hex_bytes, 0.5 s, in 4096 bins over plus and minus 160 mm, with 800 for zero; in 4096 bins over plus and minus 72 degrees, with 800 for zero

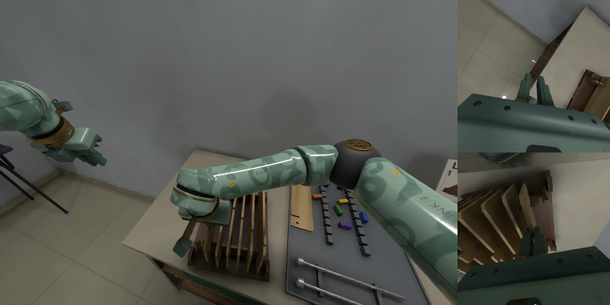R -49 431 222, 4 98 21, -99 0 16, 5. L -377 307 338, 0 94 34, 100 -2 5, 14. Base. Head 0 39. Camera 1341, 0 63 78, 100 0 0

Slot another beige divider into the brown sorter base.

81C7FE896800800800FF6800800800800800800DED800800800800800
